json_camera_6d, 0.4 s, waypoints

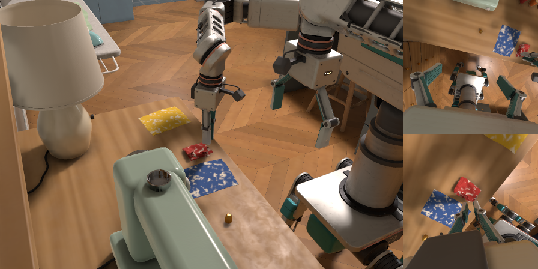R 19 5 1103, -3 81 58, 32 -55 77, 16. L 205 -18 801, -3 81 59, -44 -54 72, 144. Camera 1483, 3 -81 -59
{"right": {"position": [0.019, 0.005, 1.103], "rotation": [-0.947, -0.209, 0.243, 0.319, -0.547, 0.774], "gripper": 0.016}, "left": {"position": [0.205, -0.018, 0.801], "rotation": [-0.896, 0.243, -0.371, -0.443, -0.540, 0.716], "gripper": 0.144}}

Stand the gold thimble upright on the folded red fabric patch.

{"right": {"position": [0.018, 0.003, 1.103], "rotation": [-0.947, -0.210, 0.243, 0.320, -0.548, 0.773], "gripper": 0.024}, "left": {"position": [0.190, 0.002, 0.811], "rotation": [-0.893, 0.194, -0.406, -0.443, -0.540, 0.716], "gripper": 0.104}}
